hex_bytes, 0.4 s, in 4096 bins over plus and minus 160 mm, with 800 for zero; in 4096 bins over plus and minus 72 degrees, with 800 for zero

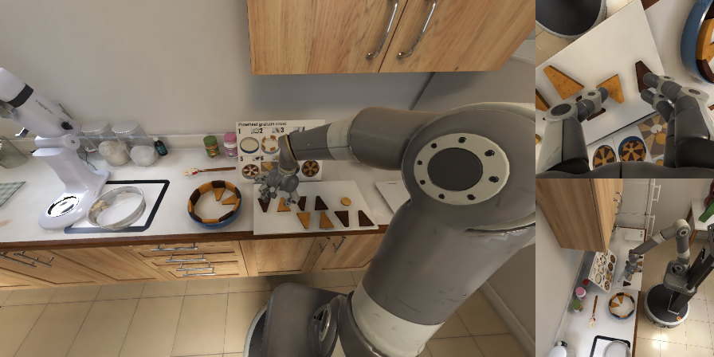R 43 600 447, -12 99 7, -87 -14 48, 55, tips 0 -40 176, 30 38 178, 0 38 178, -30 125 157. Base. Head 11 47. Camera 695, 0 73 68, 100 0 0

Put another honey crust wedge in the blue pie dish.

6B63597B68A28037E3A1F800800800800800800800800800800800800800800800800800
